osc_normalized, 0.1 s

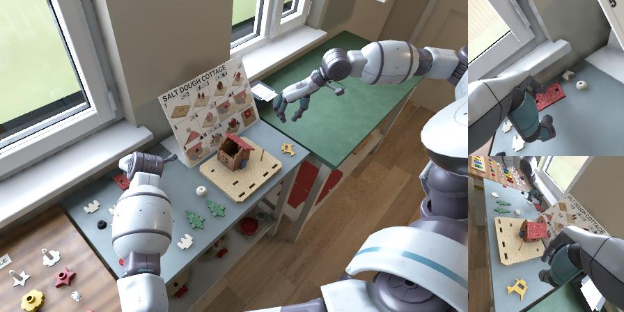R 641 -267 173, 1 1 -100, 70 71 2, 21, tips 21 37 153, 30 78 155, 6 79 154. L 873 277 38, 6 0 -100, -100 -2 -6, 42, tips 25 -28 136, 30 -124 155, 9 -56 78. Base. Camera 226 533 926, 42 -50 -75, -72 -69 6

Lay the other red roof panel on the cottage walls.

[0.000, 0.000, 0.000, 0.000, 0.000, 0.000, 0.65, 0.000, 0.000, 0.000, 0.000, 0.000, 0.000, 0.000, 0.000, 0.000, -0.006, 0.000, -0.031, 0.000, 0.000, 0.000, 0.30, 0.000, 0.000, 0.000, 0.000, 0.000, 0.000, 0.000, 0.000, 0.000, 0.000, 0.000, 0.000]
